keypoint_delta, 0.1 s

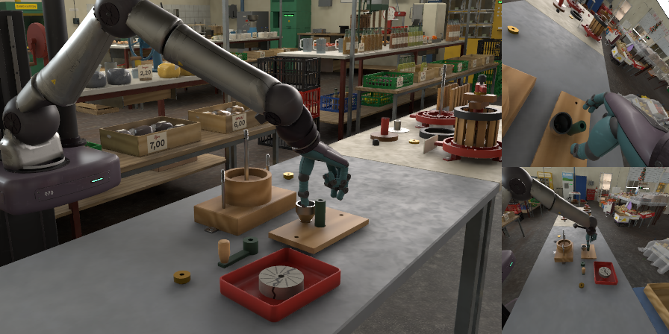R 141 364 1015, 0 100 0, 83 0 56, 71, tips 15 6 124, 23 91 126, 6 92 125, -10 40 67, -21 39 60. Base. Camera 446, 0 28 96, 100 1 0

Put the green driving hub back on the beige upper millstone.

R500514500519500513481500488t500513500i500489500m500488500r500500500l500500500 B500500500
